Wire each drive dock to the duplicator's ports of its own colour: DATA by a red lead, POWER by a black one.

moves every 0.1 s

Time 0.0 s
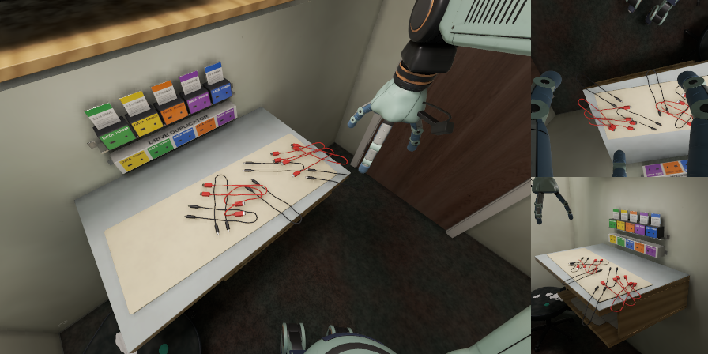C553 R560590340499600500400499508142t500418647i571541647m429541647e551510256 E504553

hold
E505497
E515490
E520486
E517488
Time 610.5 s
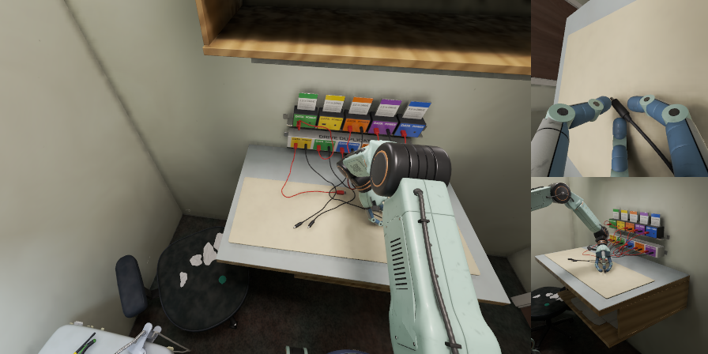C550 R608678349560564452450577540024t500480647i517510647m483510647e562577318 E508550

R499496502
R500496501i503507502
R501497500500499500500i502504501m497502501
R503499499500498500500i501502500m500499499
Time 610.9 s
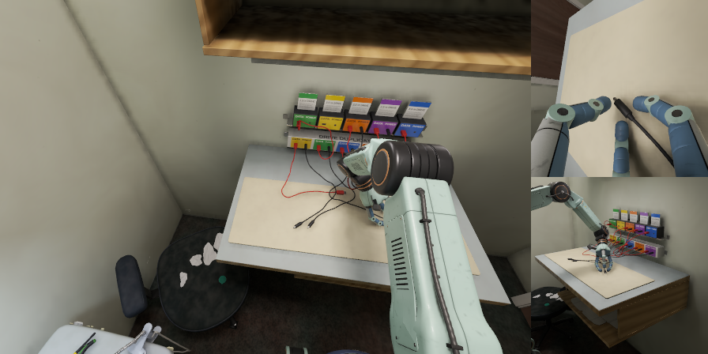C550 R608676349560564453449577539032t500480647i520516649m479516649e562575317 E508550

R504501499500497500500i500500499m503495499
R502502499i498497499m503495498
R501504500i498496499m503496499
R500505500i498495499
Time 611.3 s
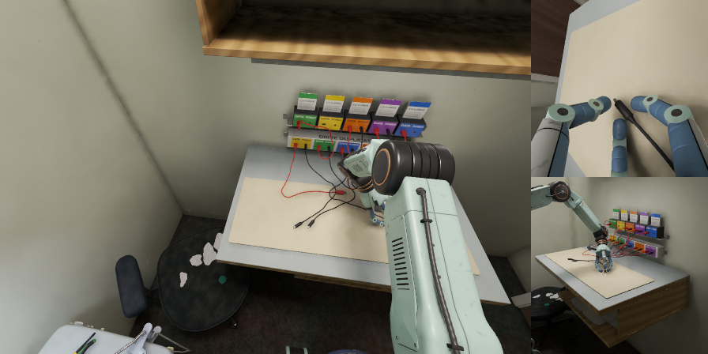C550 R609677349562564454448577538026t500480647i519512647m482510647e562575317 E508550

R500504500
R500503500i498498500
Ri498499500
hold
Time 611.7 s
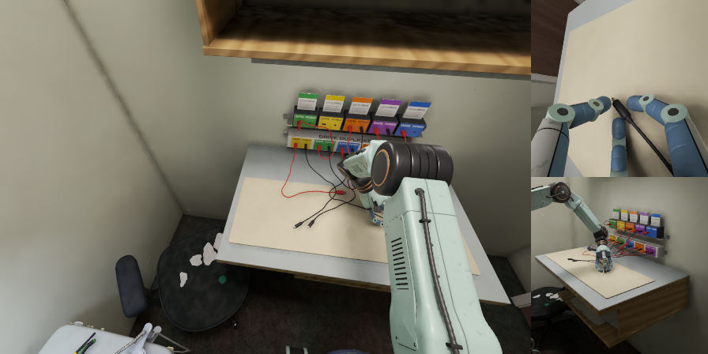C550 R609678349562564454448577538023t500480647i517509647m483509647e562576317 E508550

Rm500501500
Ri499501500
Rm500502500
R500500500i500502500
R500498500
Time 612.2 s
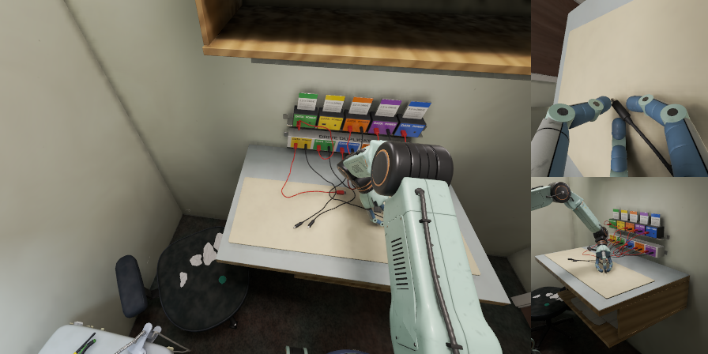C550 R609678349562564454448577538023t500480647i517509647m483509646e562576317 E508550

R501497500i500502499m500502500
R502497499i500501500
R503499499i501500500m500499500
R502501500m500499500
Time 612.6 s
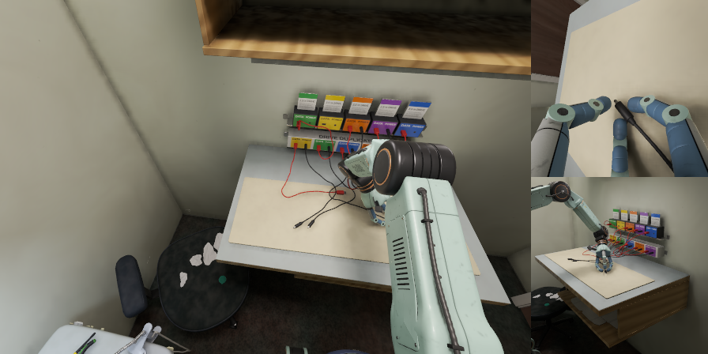C550 R610677349561564454448577538024t500480647i517510646m483511646e563575317 E508550

R501503500
R500503500
R500503500
hold
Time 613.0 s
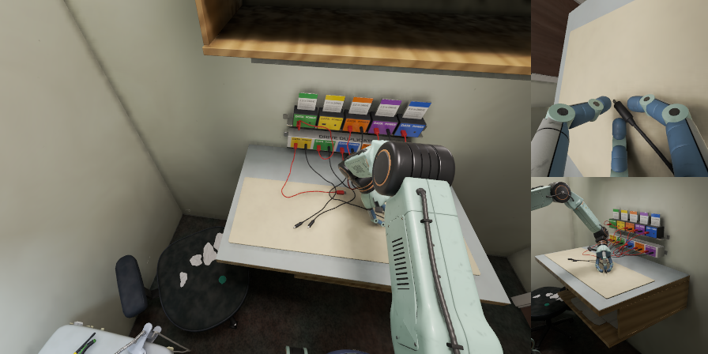C550 R610678349562564454448577538023t500480647i517509646m483509646e563576317 E508550

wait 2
Rm500502501
Ri500502501
Rt500501500i494498501m505498501
Ri482491492m520489488
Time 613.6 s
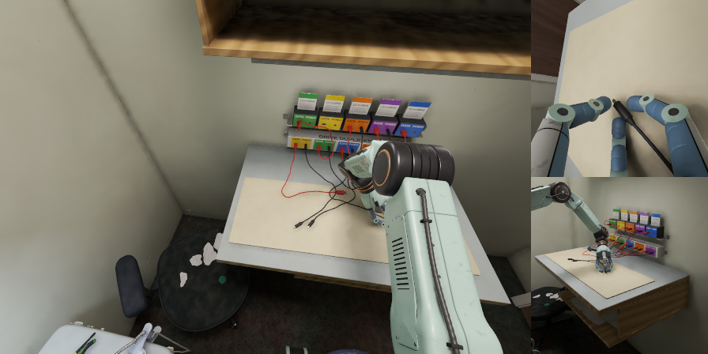C550 R610678349562564454448577538022t500480647i517508647m484508647e563576317 E508550

Rm521490487
Ri488494493m515493489
Ri488499495m512499494
Rm511500494
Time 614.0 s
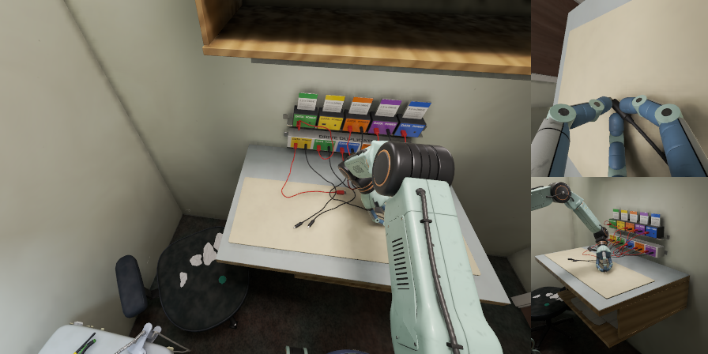C550 R610678349561564454448577538011t500481647i512502644m491501642e563576317 E508550

hold
Rm511500495
hold
hold
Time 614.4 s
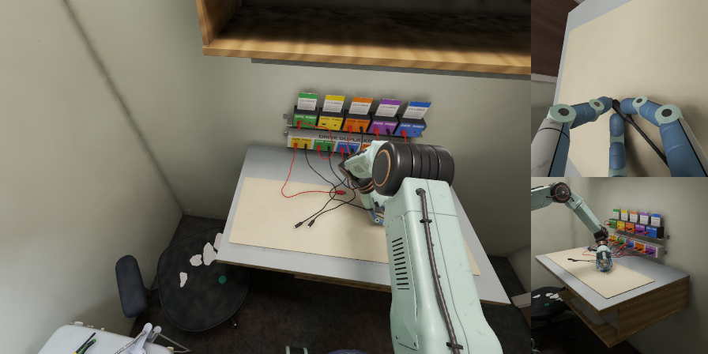C550 R610678349562564454448577538012t500481647i511503645m490502643e563576317 E508550

R500498500
R500496500
R500492500
R500489500
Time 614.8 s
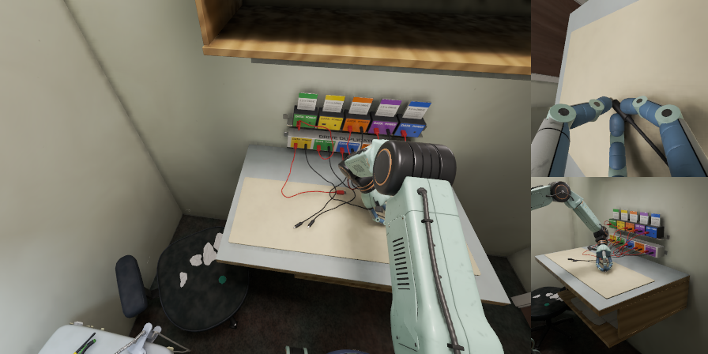C550 R610677349562564454448577538012t500481647i511503645m490502643e563575317 E508550

R500486500
R500483500
R500482500
R500484500
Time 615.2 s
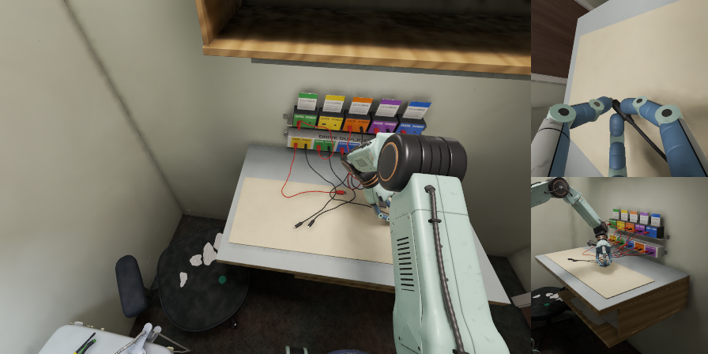C550 R610670349562564454448577538012t500481647i511503645m490502643e563569315 E508550

R500490500
hold
hold
hold
Ri480492487m520493488
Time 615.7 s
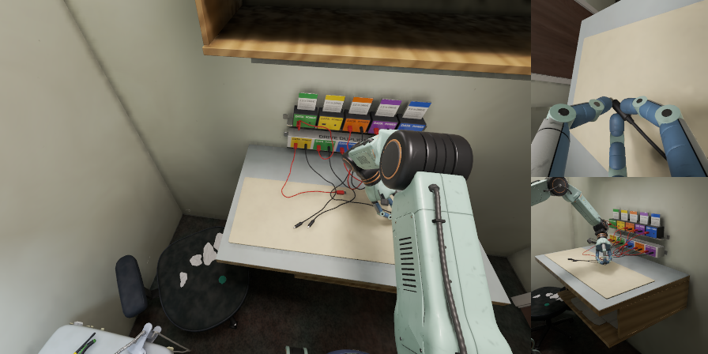C550 R610667349561564454448577538012t500481647i511503645m490502643e563568315 E508550

Ri479492486m520493487
Rm520495488
Ri480497489m519498489
hold
Ri481498490
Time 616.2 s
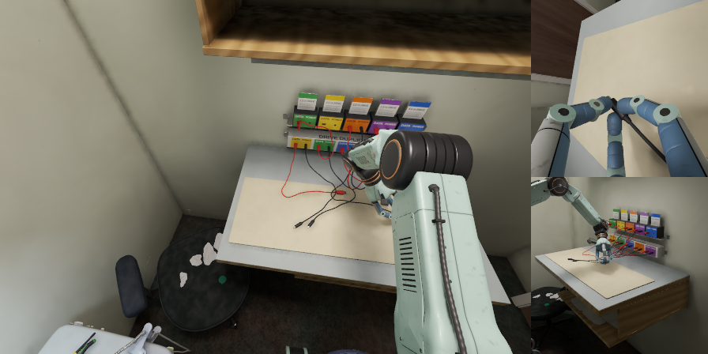C550 R610667349562564454448577538011t500481647i511499643m490498642e563568315 E508550

hold
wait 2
R497491496500492500500
R494482493499485499500
R492477492499482500500
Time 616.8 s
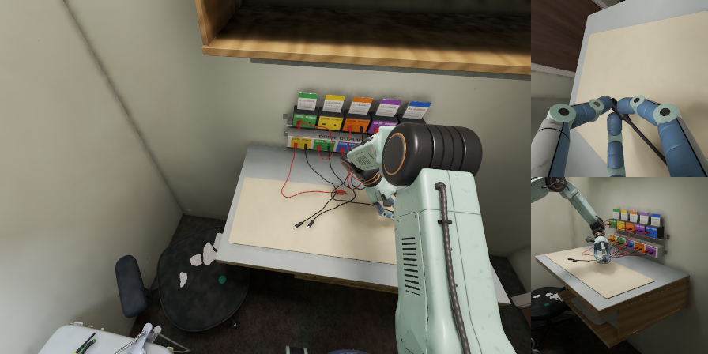C550 R609665347565564459446577534011t500481647i511499643m490498642e560561312 E508550

R493478492499481500500
R495476492500481501500
R496475491500482501500
R499473491501482502500
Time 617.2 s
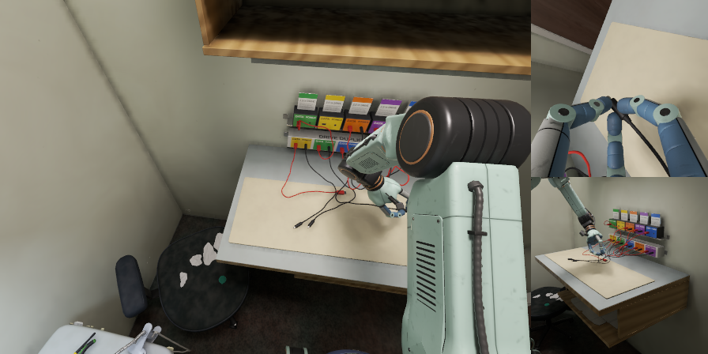C550 R607653344574564481438577515011t500481647i511500643m490498642e556545303 E508550

R502473493502482502500
R507471493504483502500
R511469494505483503500
R516469497506483503500
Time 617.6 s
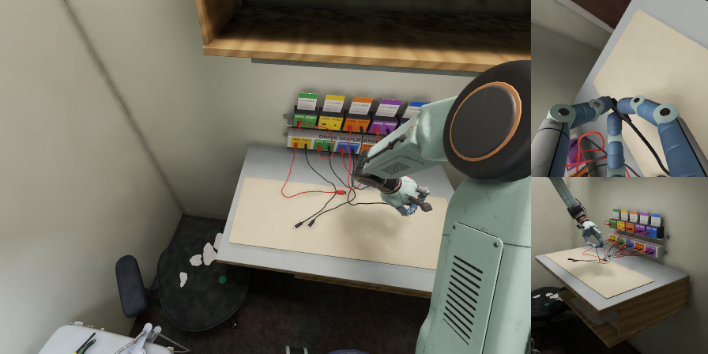C550 R610641342574567505433574502011t500481647i511500643m490498642e557529287 E508550

R521470502506483503500
R525474511506483502500
R528479519506483502500
R527487525504483501500
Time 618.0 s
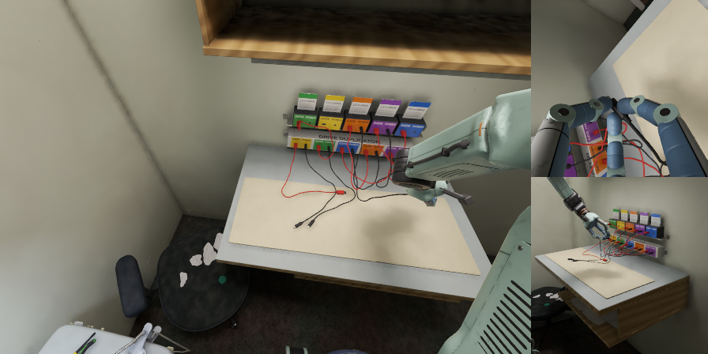C550 R620630347567568530431572491011t500481647i511500643m490498642e562521275 E508550

R526491529502482501500
R524494532501481501500
R522497533501481500500
R518499532499481500500
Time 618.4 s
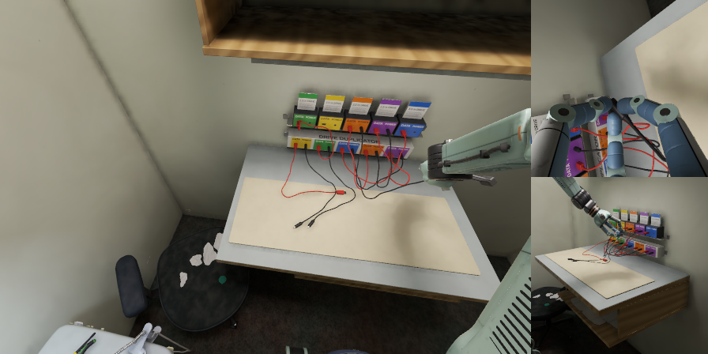C550 R630627360555568548435571473011t500481647i511500643m490498642e569522276 E508550

R514500533498481500500
R511502534497481499500
R508503534497482499500
R506503534497482499500
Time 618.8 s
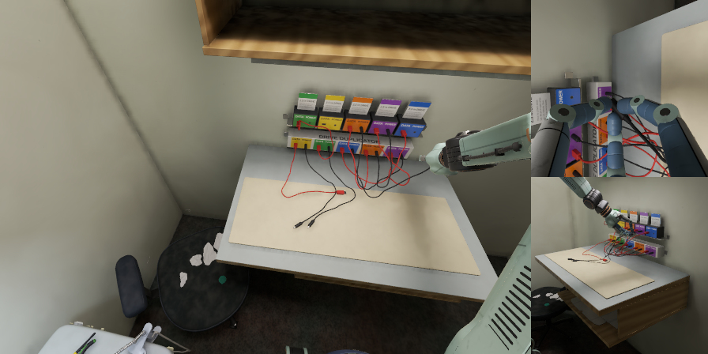C550 R635628374541570558446570453011t500481647i511500643m490498642e575528280 E508550

R505504533497481498500
R505504533498481497500
R505503533499482497500
R505503531498483497500
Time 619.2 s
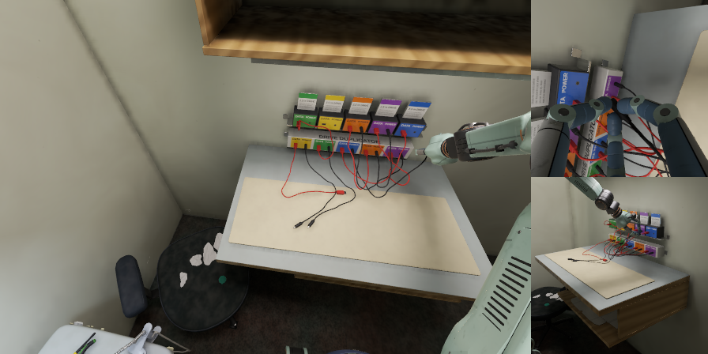C550 R636630387526572565463569438011t500481647i511500643m490498642e582535287 E508550

R505504530498482496500
R505504529498484496500
R505504529498486496500
R504505527499491497500
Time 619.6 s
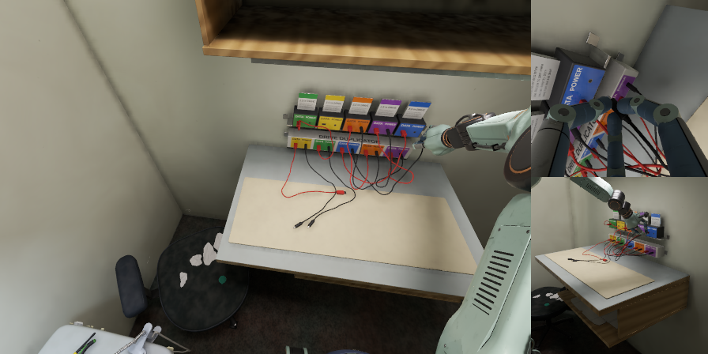C550 R638632400514573566484568428011t500481647i511500643m490498642e588546294 E508550

R503504523
R502502514
hold
hold
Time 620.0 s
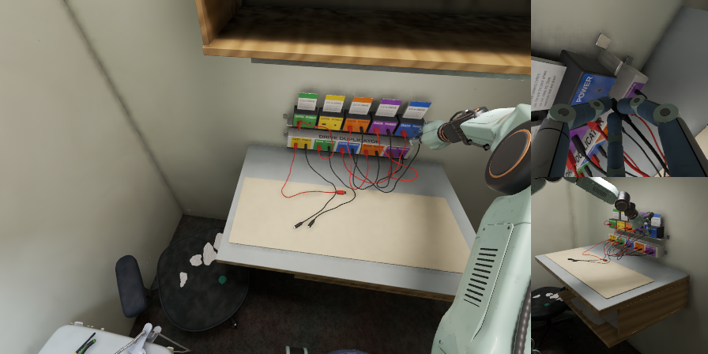C550 R639633406513573567487568428011t500481647i511500643m490498642e589552297 E508550

R500500500
R500500501
R500500505501500500500
R500500508502500500500
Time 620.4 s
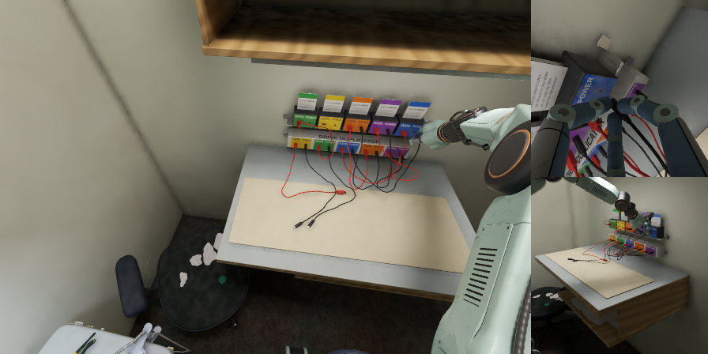C550 R639633407513573567487569429011t500481647i511500643m490498642e589552297 E508550

R500500508
R500500507
R501500505
R501500503
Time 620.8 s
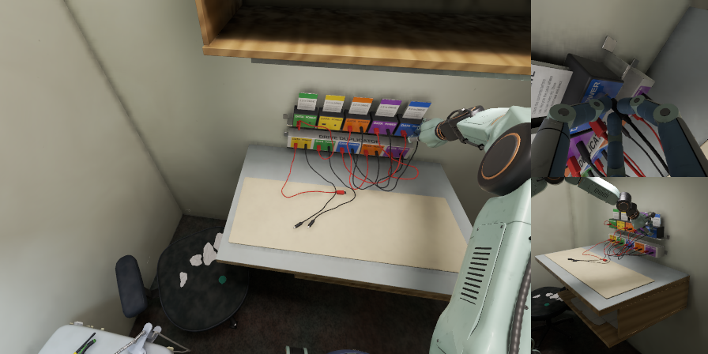C550 R639633410513572568487569429011t500481647i511500643m490498642e589555299 E508550

R501499503
R500500503
R500500503
R500499503
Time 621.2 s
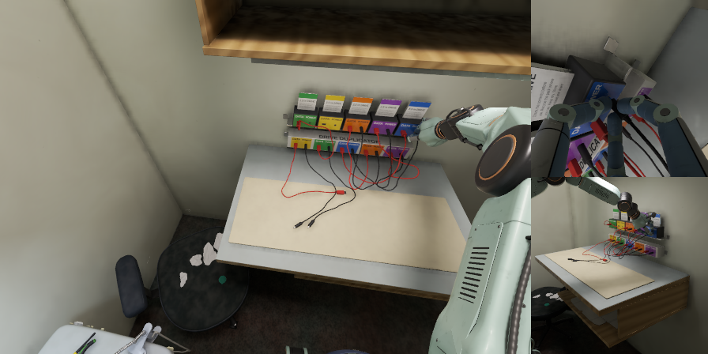C550 R640633411513572568487569429010t500481647i511500643m490499642e590556299 E508550

R501500504
R501500504
R501500505
R501500505
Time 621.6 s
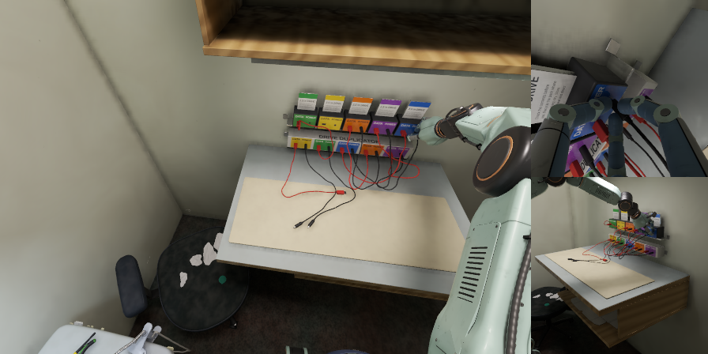C550 R640633412513572568486569429010t500481647i510500643m490500643e590557300 E508550

hold
hold
R499502505504499499500t500498500
R499503504506500499500
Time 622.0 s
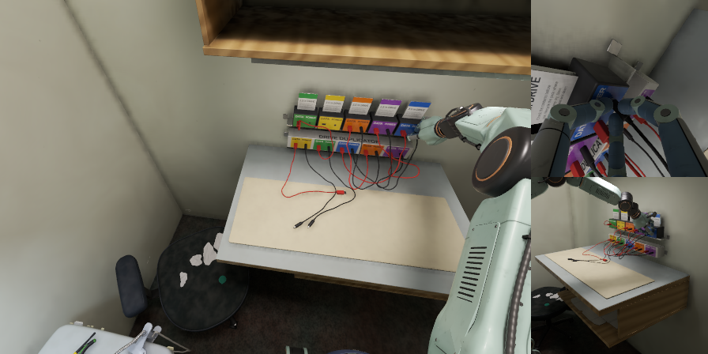C550 R640633413513571570487571431009t500482646i510501643m490501643e590557300 E508550

R500501505499500500500t500496500
R501498505491500501500t500496501
R500499505495500501500
R501502504503501500500
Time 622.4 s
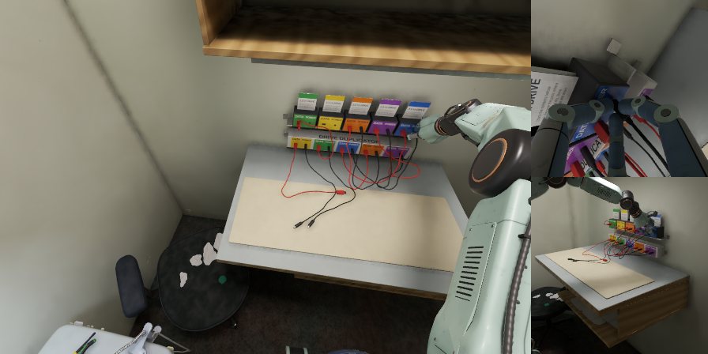C550 R640632413513574566487567427009t500483645i510501643m490501643e590558301 E508550

R501502503504501499500t500497503
Rt500496504
Rt500495504
Rt500493503
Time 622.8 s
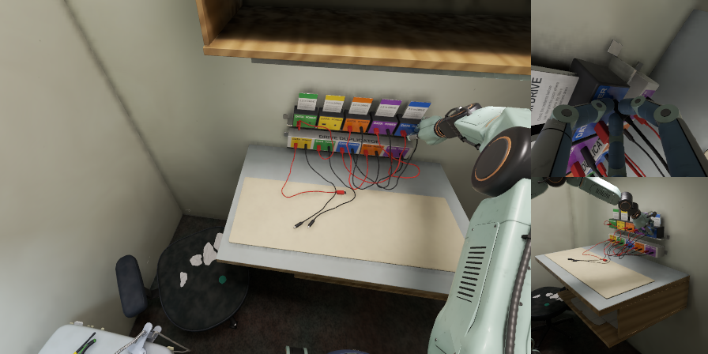C550 R640632413514571569487570430008t500484647i510501643m490501643e590557301 E508550

Rt500494502i486496493m514496492
Rt500498501i495499498m505499498
R501500503t500499500i501501500m499501500
Rt500496500i502502500m497502500
R500500503t500493500i504502500m496503500
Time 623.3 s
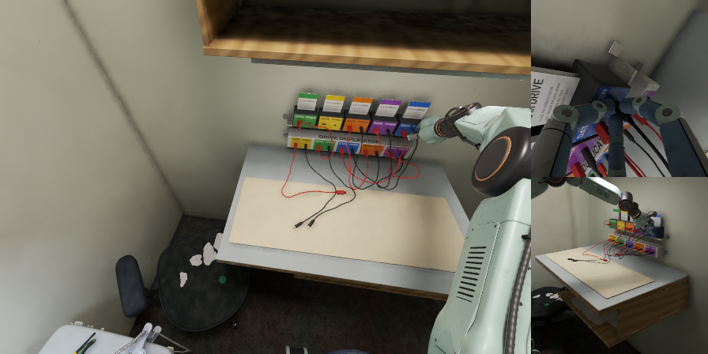C550 R640632413514571569487570430010t500485645i512502644m488502643e590557300 E508550

Rt500491501i506506501m494506502
Rt500489502i506507502m494507503
R500500501t500489503i504506502m496506503
R499500501501499500500t500488504
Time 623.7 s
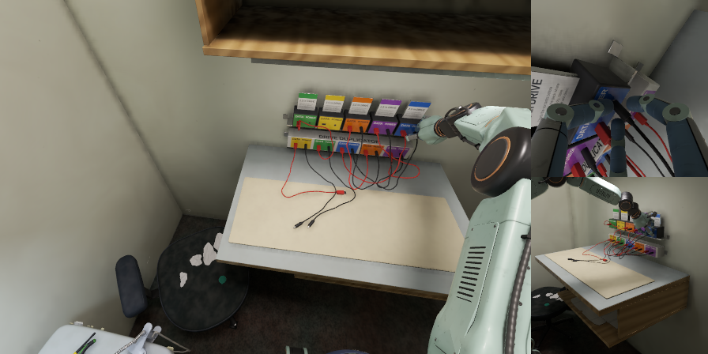C550 R640632413514571569487570430021t500483644i517508645m483508645e590557300 E508550

R499500500506499499500t500488504i501502501m498503501
R498501499510499499500t500487505
R498503497512499498500t500487505m498503501
R499504496512499498500t500488504
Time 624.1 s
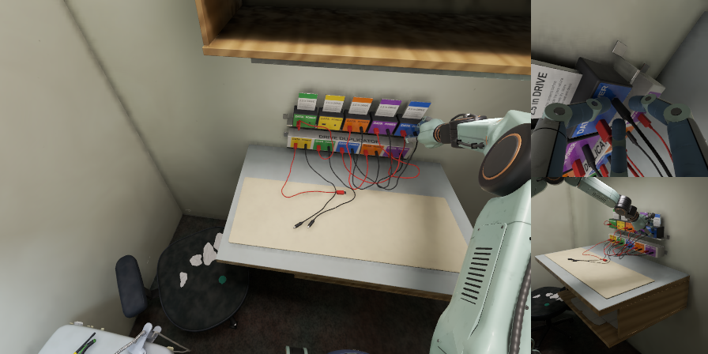C550 R639633412514562577489578439026t500479646i519511646m482509646e590554299 E508550

R499504496512500498500
R499504496512500498500m497504501
R499504495515499498500
R499505495517499497500t500498501
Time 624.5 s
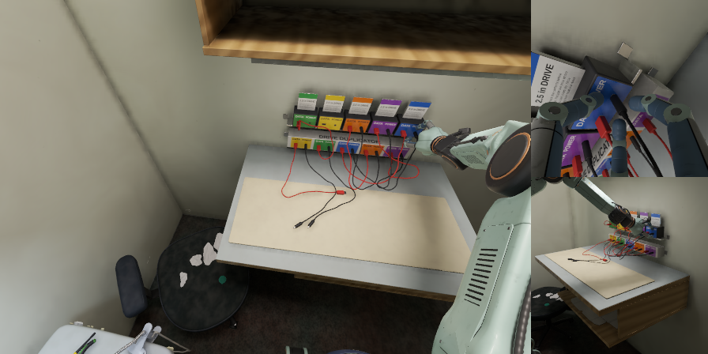C550 R639633411515546588491589455033t500469649i519511646m482511646e591554297 E508550

R500505494517499496500t500507498m497503501
R500505494517499496500t500509498
R500504494518499497500
R500504495516500498500
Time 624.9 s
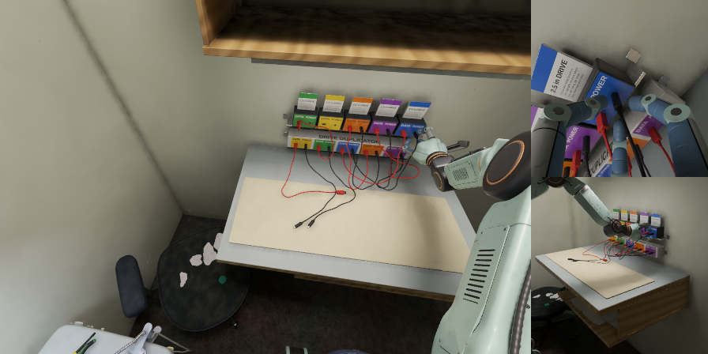C550 R639635408516522596497598479030t500477647i519511646m480513647e594559299 E508550

R500502497509500499500m499500500
Rm501498500
hold
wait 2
R499499500t500504499i497499500m504498499
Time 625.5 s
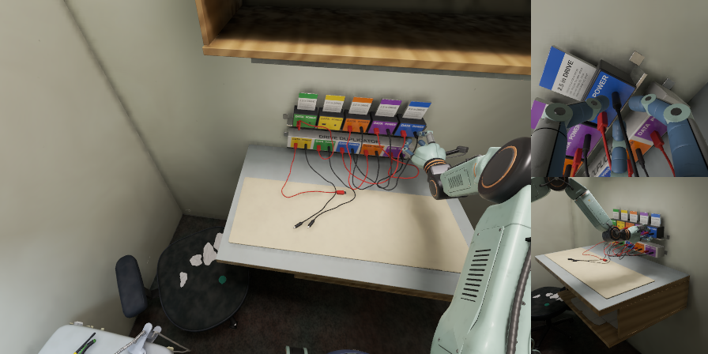C550 R639635408517514598498599486029t500477647i519511646m480511647e595561299 E508550

R499499500500501501500t500506499i496498500m505497499
Rt500505500m505497500
R500499500t500504500i496497500m504498500
Rt500504500i496498500m504498500
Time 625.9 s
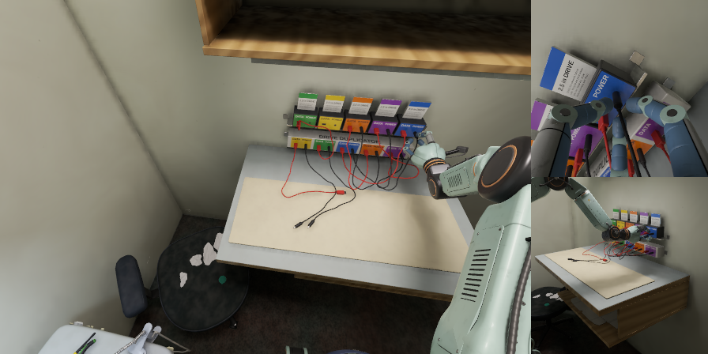C550 R639634407517514598497599486018t500483646i515509646m485509647e595561299 E508550

R501499500t500505500i496498500m505497500
Rt500504500i496498500
hold
R501499502t500507496i490494494m510494494
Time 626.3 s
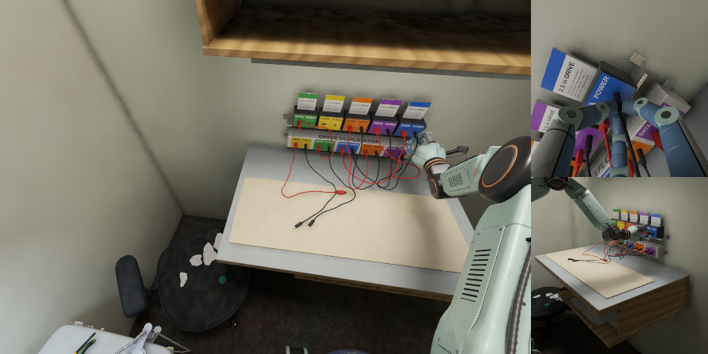C550 R639634407517514597497599486008t500488646i510506647m490506647e595561299 E508550

R501499504t500502500i498499500m502499500
R501500505t500506498i492495496m508495496
R501500506t500511494i485491490m516491490
R501500507t500517489i477486482m524486482
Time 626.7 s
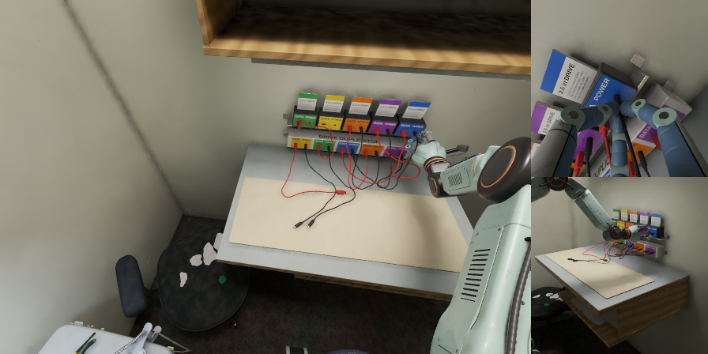C550 R640634409517514597497599486002t500492645i508505645m492505646e595561300 E508550

R501500509t500515491i479488485m521488485
R501500509t500514492i481488486m520488486
R501500509
R501500510
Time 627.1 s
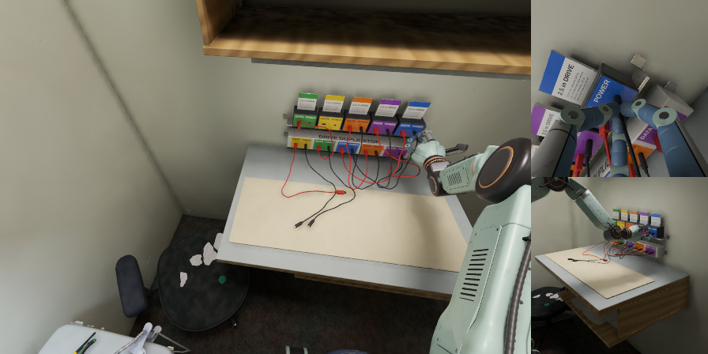C550 R640634410517514597497599486001t500492644i508505645m493505645e595562301 E508550

hold
Rt500514492i480488486m521488485
R501500509
Rt500515491i479487485m521487484
R500500507
R500500504
R499500502
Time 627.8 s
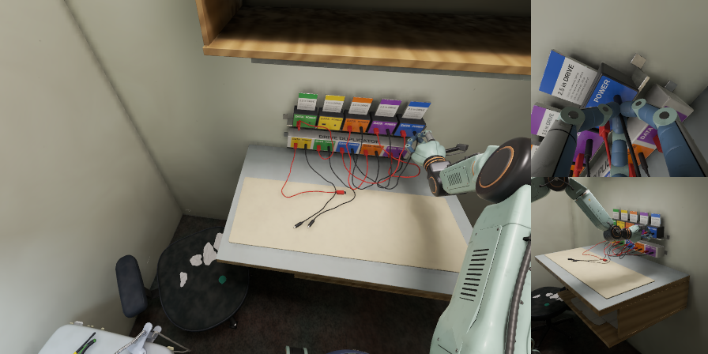C550 R640634410517514597497599486001t500492644i508505645m493504645e595562300 E508550

R499500501
R499500500
R499500499
hold
